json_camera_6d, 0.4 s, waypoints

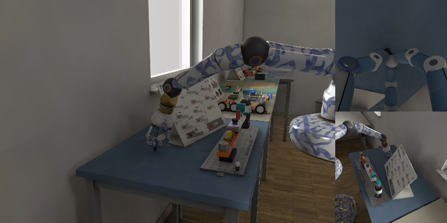R -52 133 1168, -28 90 34, -88 -38 28, 13, tips 0 -13 146, 13 7 146, -14 9 146. Base. Camera 445, -2 -97 -24
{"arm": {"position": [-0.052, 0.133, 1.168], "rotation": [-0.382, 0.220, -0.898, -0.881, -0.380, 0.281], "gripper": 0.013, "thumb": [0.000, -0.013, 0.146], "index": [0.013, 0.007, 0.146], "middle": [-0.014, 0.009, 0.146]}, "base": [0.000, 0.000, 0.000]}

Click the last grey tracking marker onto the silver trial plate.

{"arm": {"position": [0.064, 0.050, 1.182], "rotation": [-0.600, 0.140, -0.788, -0.749, -0.443, 0.492], "gripper": 0.000, "thumb": [0.000, -0.008, 0.144], "index": [0.008, 0.004, 0.144], "middle": [-0.007, 0.004, 0.143]}, "base": [0.000, 0.000, 0.000]}
